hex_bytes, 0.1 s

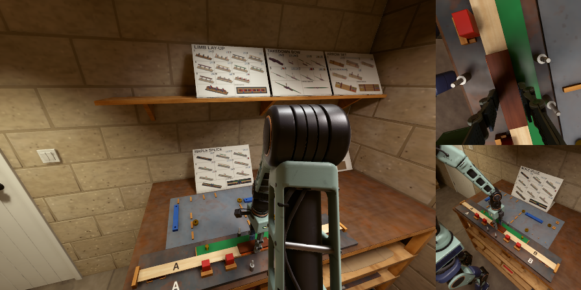R 158 630 412, 0 100 0, -23 0 97, 37. Base. Camera 691, 0 39 92, 100 0 0

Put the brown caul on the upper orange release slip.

800800800800800800CF5800800800
